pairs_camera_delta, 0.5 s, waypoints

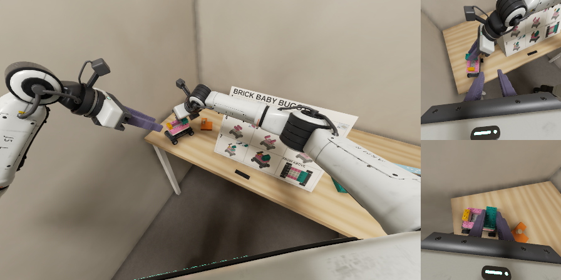R -140 -114 683, -43 9 90, 78 -47 42, 30. L -188 -53 472, 46 18 87, 69 54 -48, 39. Base. Head -9 48. Camera 539, 0 -67 -74

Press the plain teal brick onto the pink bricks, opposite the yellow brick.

R: position x=+1 y=+3 z=+4 rotation rx=+0.8 ry=+0.4 rz=-0.4 grip=-10 | base forward=+0 left=+0 turn_left=+0.0
